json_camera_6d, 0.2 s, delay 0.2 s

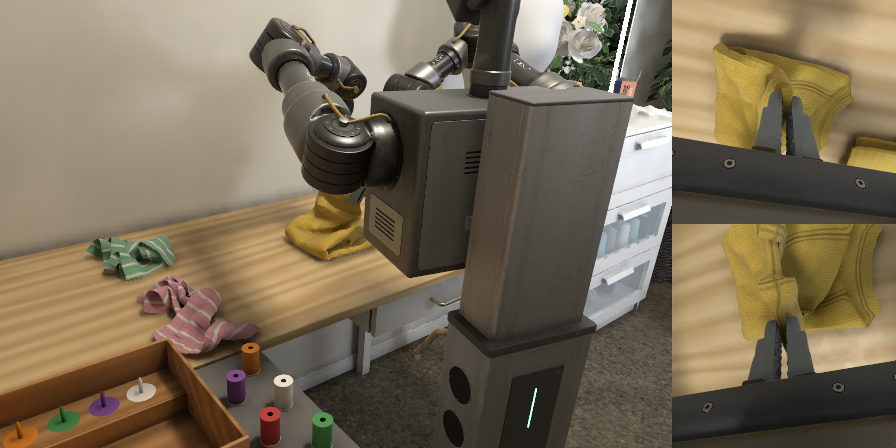R 47 -60 1376, -43 75 50, 74 -2 67, 7. L -31 -102 1470, -13 92 36, 80 -12 59, 6. Base. Camera 1392, 4 -92 -39
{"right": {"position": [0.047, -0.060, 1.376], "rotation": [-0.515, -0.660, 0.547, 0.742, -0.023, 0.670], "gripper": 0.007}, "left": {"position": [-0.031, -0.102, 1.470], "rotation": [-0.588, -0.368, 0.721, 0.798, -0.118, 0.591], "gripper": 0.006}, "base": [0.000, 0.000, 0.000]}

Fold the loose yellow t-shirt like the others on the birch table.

{"right": {"position": [0.078, -0.029, 1.415], "rotation": [-0.491, -0.676, 0.549, 0.729, 0.026, 0.684], "gripper": 0.004}, "left": {"position": [0.000, -0.071, 1.507], "rotation": [-0.573, -0.385, 0.724, 0.799, -0.062, 0.599], "gripper": 0.007}, "base": [0.000, 0.000, 0.000]}
